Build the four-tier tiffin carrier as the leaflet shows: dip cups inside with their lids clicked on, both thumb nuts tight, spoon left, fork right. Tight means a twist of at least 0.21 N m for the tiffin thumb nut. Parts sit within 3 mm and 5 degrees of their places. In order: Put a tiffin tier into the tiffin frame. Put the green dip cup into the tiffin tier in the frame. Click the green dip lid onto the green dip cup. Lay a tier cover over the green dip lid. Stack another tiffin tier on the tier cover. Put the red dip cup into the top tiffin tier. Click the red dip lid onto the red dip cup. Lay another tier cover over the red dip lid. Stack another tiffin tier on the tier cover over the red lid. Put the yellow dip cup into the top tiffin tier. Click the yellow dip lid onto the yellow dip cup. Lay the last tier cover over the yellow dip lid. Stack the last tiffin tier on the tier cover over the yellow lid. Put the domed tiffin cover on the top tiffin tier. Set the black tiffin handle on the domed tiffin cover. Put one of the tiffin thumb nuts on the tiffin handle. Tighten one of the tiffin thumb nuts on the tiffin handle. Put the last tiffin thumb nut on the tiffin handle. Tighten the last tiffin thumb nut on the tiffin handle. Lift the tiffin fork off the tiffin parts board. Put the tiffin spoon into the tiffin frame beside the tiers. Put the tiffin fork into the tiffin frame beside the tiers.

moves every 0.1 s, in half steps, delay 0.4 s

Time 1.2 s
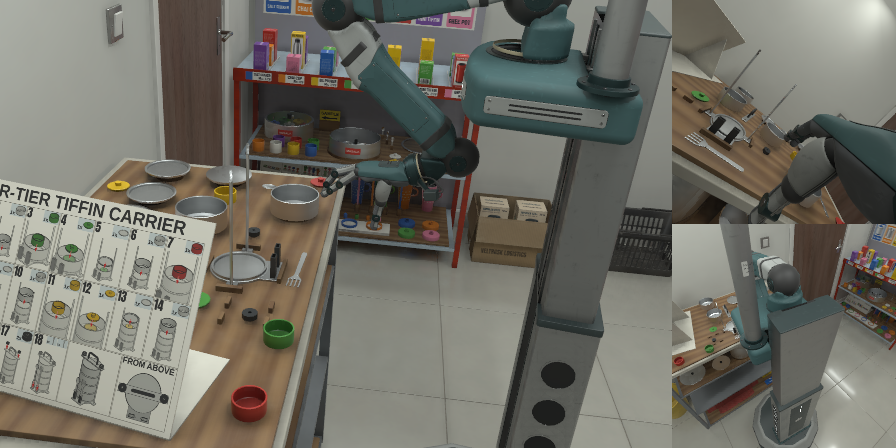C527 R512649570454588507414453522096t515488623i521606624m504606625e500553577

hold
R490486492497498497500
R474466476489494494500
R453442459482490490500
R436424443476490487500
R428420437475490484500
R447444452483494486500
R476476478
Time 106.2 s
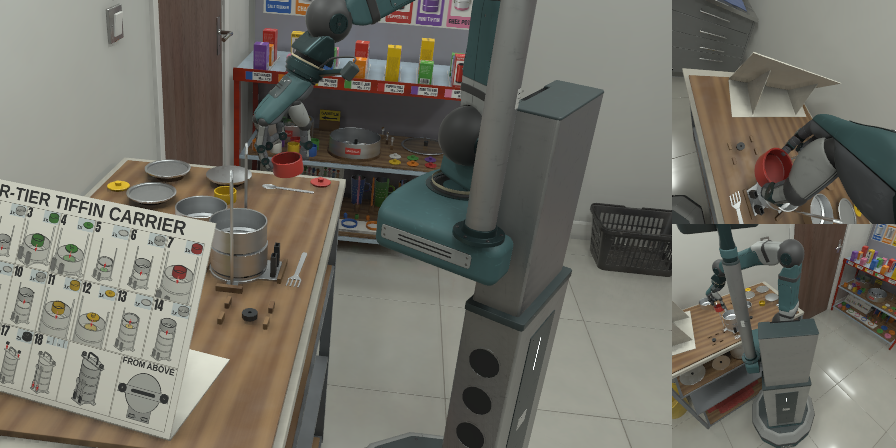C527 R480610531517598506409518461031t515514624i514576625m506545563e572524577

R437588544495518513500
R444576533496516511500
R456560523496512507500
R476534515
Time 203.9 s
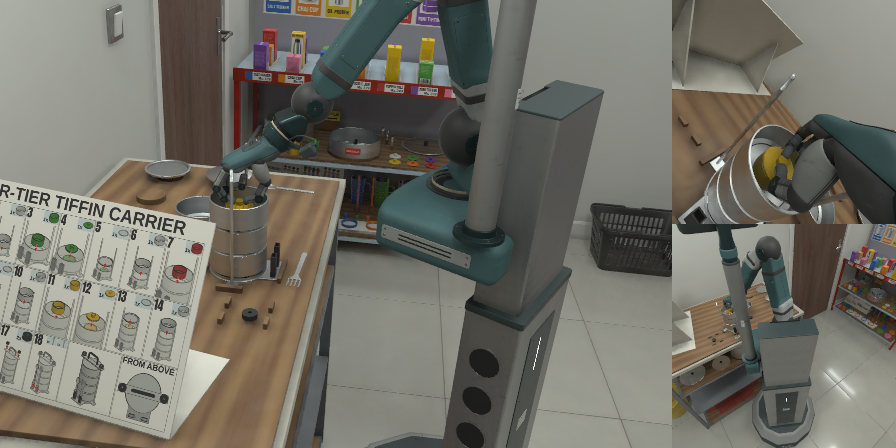C527 R458643551491600497402491485003t518534606i519559608m506543565e547526571

R498510502i500497498m500501500
Rt500501500i500499500
Rt500499500i500501500m500499500
Rt500496500i500503500m500499500
Rt500494501i500505500
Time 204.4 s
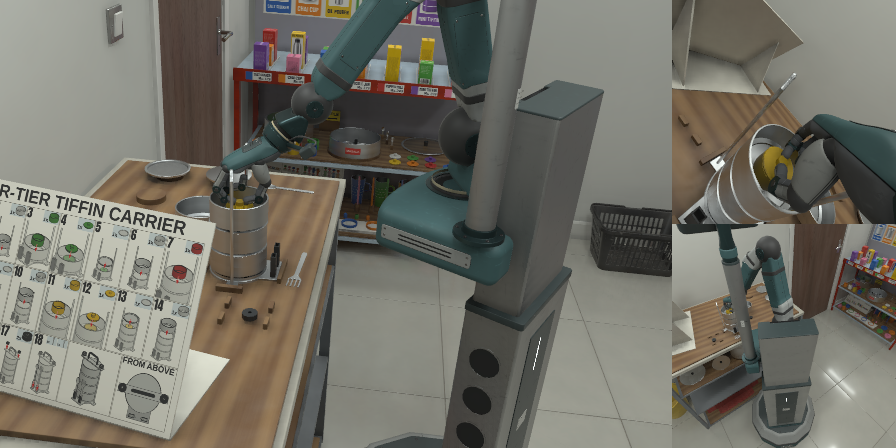C527 R458644552491600497401491485003t518534606i519559608m506543565e547526571

Rt499493501i499507499m500500504
Rt499494502i499504500m500500506
Rt499495501i499502499m500500506
R502500500t500496501m500501505
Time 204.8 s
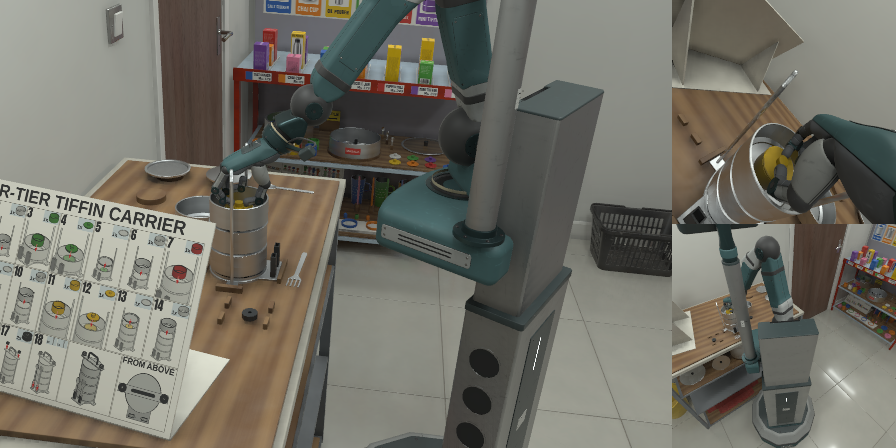C527 R458644552491600497401491485007t518531605i518562608m506543565e546526571

R502492500i500499500m500501504
R502478500
R502458500
R502446500
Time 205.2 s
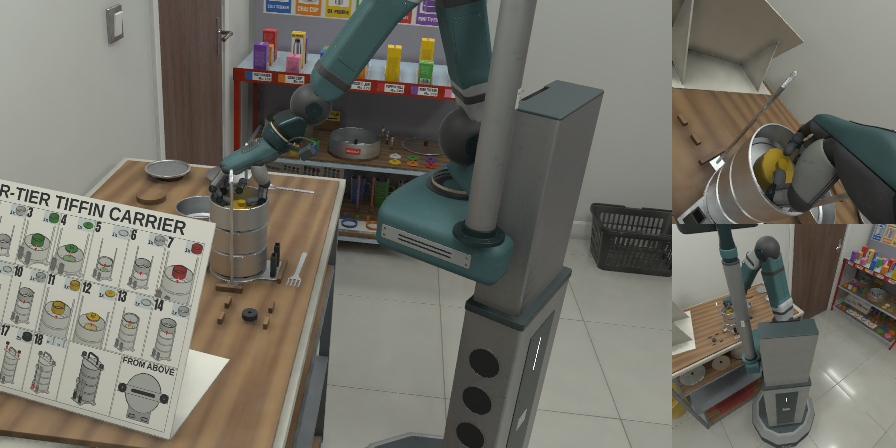C527 R458644552491600497401491485014t517526606i517567608m506543571e546526571

R500446500t500503500
R498456500t500504500
R498472500
hold
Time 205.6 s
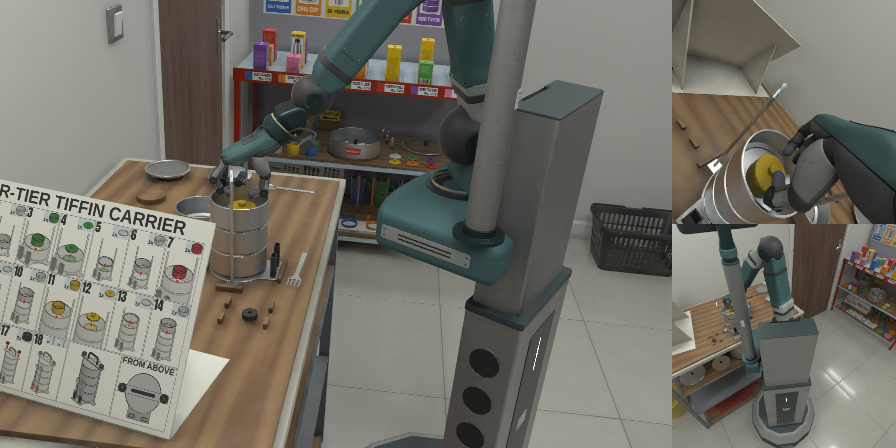C527 R458636552491600497401491485016t517524607i517566608m506544574e553525572

hold
hold
Rt500499501i500503501m500500501
Rt500488510i499517507m499502508
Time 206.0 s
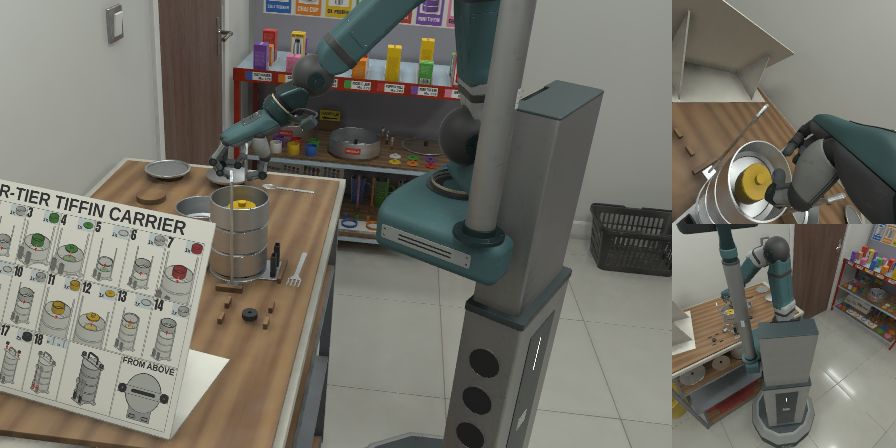C527 R458630552491600497402491485013t517527607i517566608m506544574e558524573

Rt500467515i499539508m498525534
Rt498447505i502549502m497564539
Rt497450493i505543494m499580524
Rt497467486i505527490m500561503
Rt499485488i503514493
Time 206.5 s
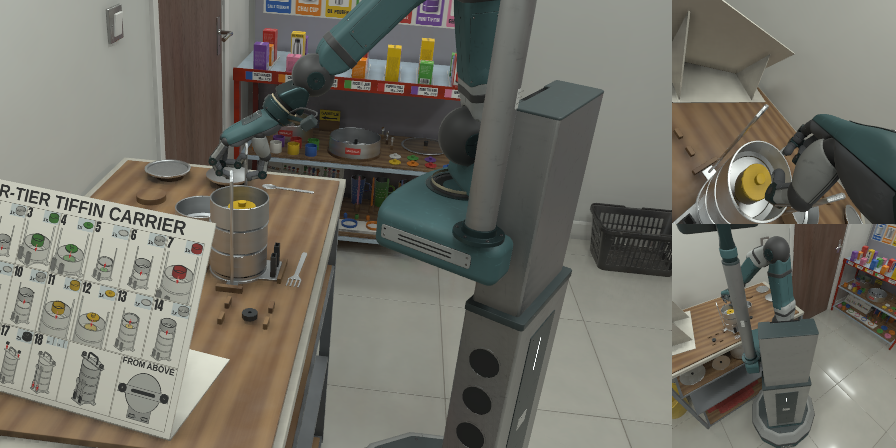C527 R458630552491600497401491485023t517522613i517576613m506544579e558524573

Rm500512495
Rm500506497
Rt501500500i500499501m500503498
Rt501504505i498494506m499489504
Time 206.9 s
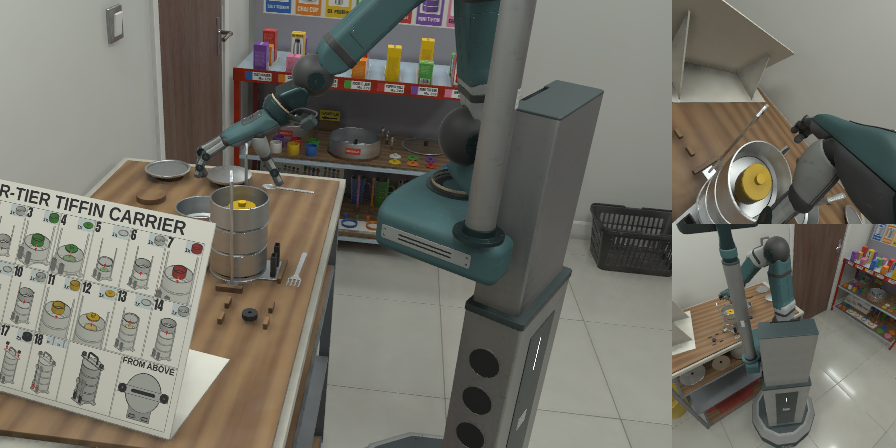C527 R458630552491600497401491485096t515467611i521626609m504622612e558524573

Rt503511510i496485512m500443502
Rt498519514i495481514m501421479
Rt500519512i496481511m502432463
Rt502514507m502467466
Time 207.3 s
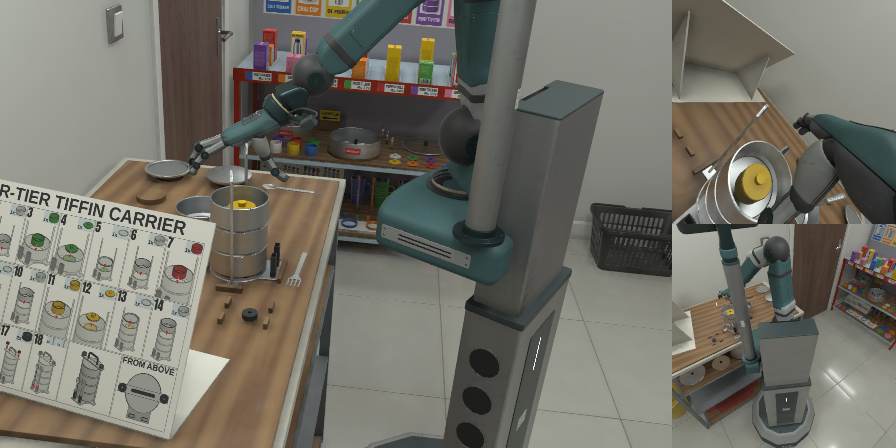C527 R458630552491600497401491485096t515464606i521630607m504630608e558524573

Rt500507503
Rm501498494
Rm500499496
Rt499503501i499499500
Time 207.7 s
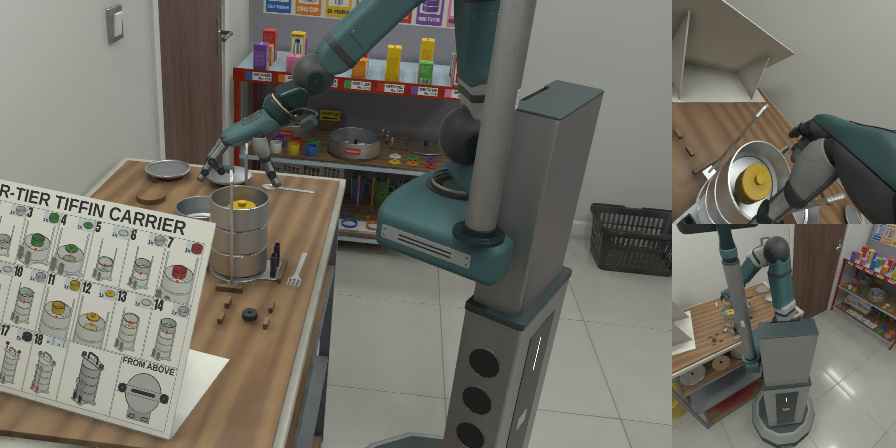C527 R458630552491600497401491485087t515481620i516612621m505554594e558524573

Rt500512501i500488500
Ri500489500
Rt500512500i500491498
Rt500509496i500491487
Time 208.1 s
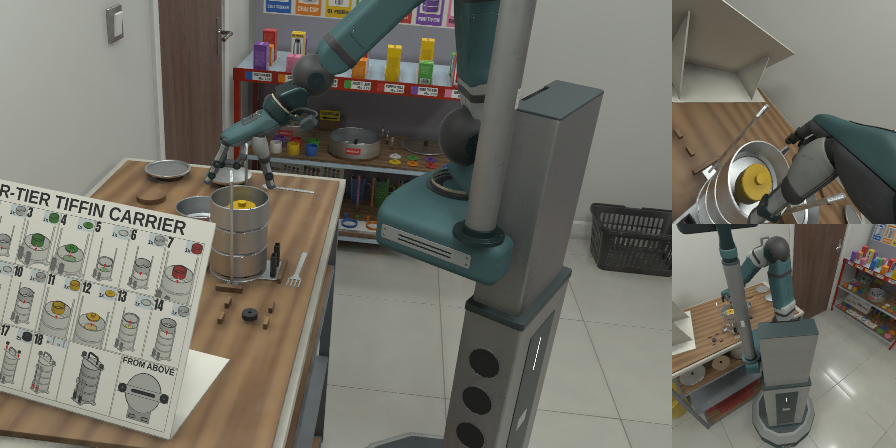C527 R458630552491600497401491485071t515487623i515602625m506544575e558524573

Rt500511490i501488482
Rt501513484i501490485
Rt500510486i501491493
Rt501511491i501490499
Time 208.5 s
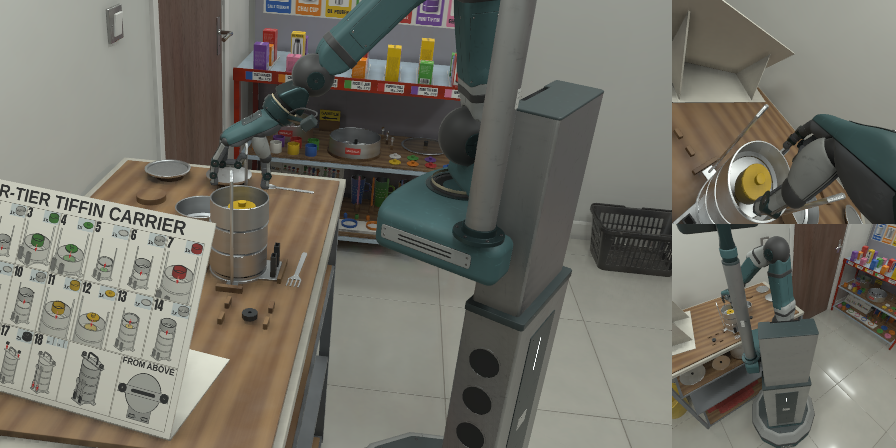C527 R458630552491600497401491485052t515500624i515590625m506544574e558524573

Rt501511496i501495499
Rt501508499i501494500
Rt500502500
Rt500499500i500497500
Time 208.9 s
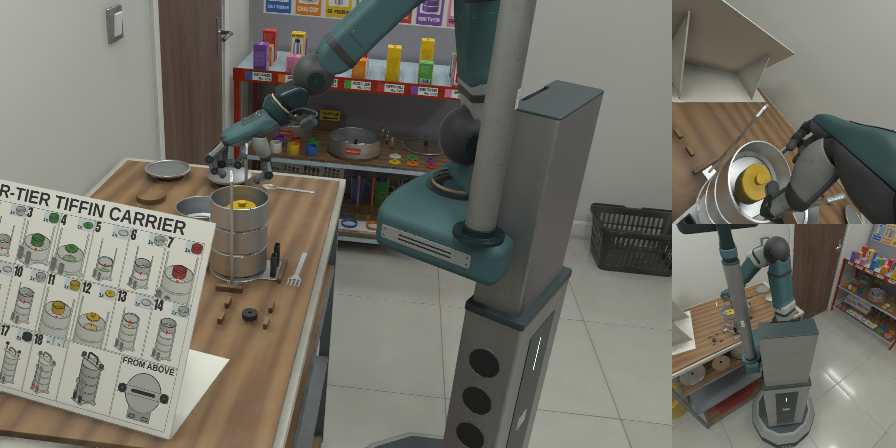C527 R458630552491600497401491485028t516516609i516575608m506544574e558524573

Rt500499500
Rt501503500
Rt500501499i500498499
Rt500503499i501496499m500500497
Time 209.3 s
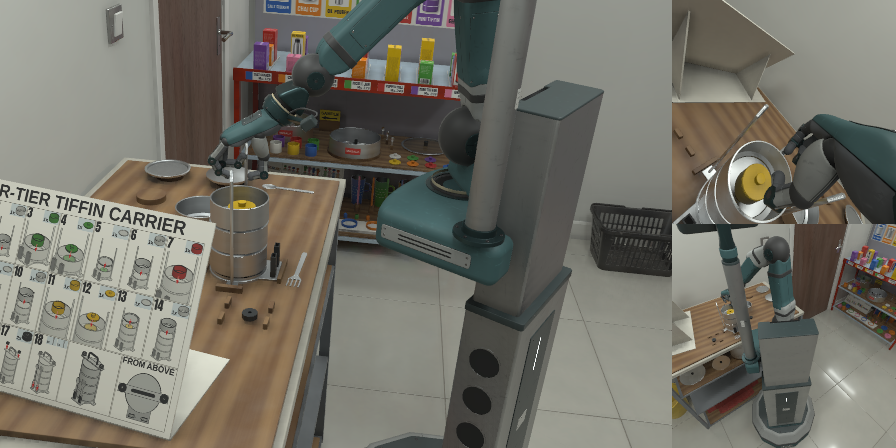C527 R458630552491600497401491485017t517524607i517567608m506544574e558524573

Rt500501500i500499500m500499500
Rt500503499i500498499m500500499
Rt500501500i499502500m500500502
hold
